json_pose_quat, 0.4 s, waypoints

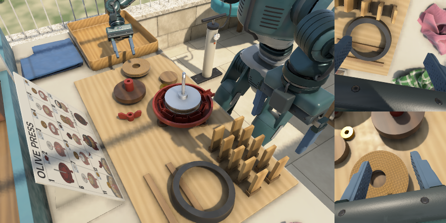R 465 -362 121, 13 74 -66, 98 -18 0, 60. L 403 356 305, 0 0 -100, 0 100 0, 110. Base. Camera 768 524 694, -35 -61 -71, -86 51 -1
{"right": {"position": [0.465, -0.362, 0.121], "rotation": [0.263, -0.700, -0.584, -0.315], "gripper": 0.060}, "left": {"position": [0.403, 0.356, 0.305], "rotation": [0.000, 0.000, 1.000, 0.000], "gripper": 0.110}, "base": [0.000, 0.000, 0.000]}

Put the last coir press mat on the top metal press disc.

{"right": {"position": [0.469, -0.377, 0.118], "rotation": [0.259, -0.699, -0.588, -0.315]}}
